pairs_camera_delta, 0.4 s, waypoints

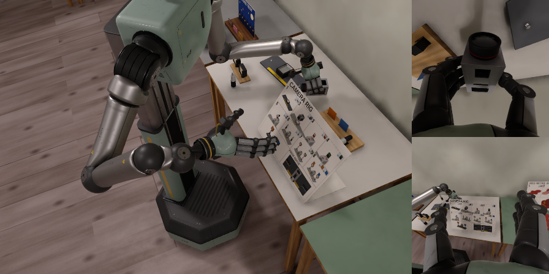R 135 -23 977, 85 -32 41, 52 65 -56, 126, tips 0 -75 145, 23 74 147, 0 74 147, -23 74 147. L 512 -239 1628, 44 56 70, 7 -80 60, 50, tips 0 36 145, 23 -32 146, 0 -31 146, -23 -31 146. Base. Camera 2082, -11 -60 -79

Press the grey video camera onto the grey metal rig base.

R: position x=-1 y=-1 z=+0 rotation rx=-0.1 ry=+0.1 rz=+0.0 | L: position x=-76 y=-121 z=+78 rotation rx=-2.3 ry=-14.7 rz=-17.9 grip=-15 thumb thumb_x=+0 thumb_y=-35 thumb_z=-12 index index_x=+0 index_y=+20 index_z=-5 middle middle_x=+0 middle_y=+20 middle_z=-5 ring ring_x=+0 ring_y=+20 ring_z=-5 | base forward=+0 left=+0 turn_left=+0.0
